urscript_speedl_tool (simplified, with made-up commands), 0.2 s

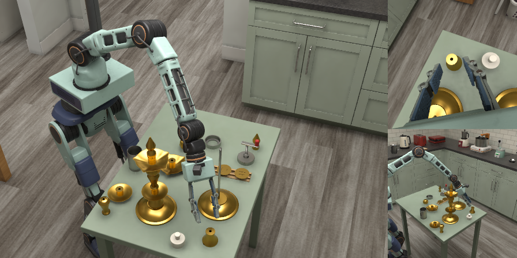R 35 1231 1004, 18 82 -54, -95 0 -30, 52. Base. Camera 2132, 0 65 76, 100 1 0

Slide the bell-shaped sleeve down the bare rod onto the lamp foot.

speedl(in_tool([-0.005, -0.001, 0.120, 0.00, 0.00, 0.00]), a=5)
rq_move(160)
set_base([0.000, 0.000, 0.00])
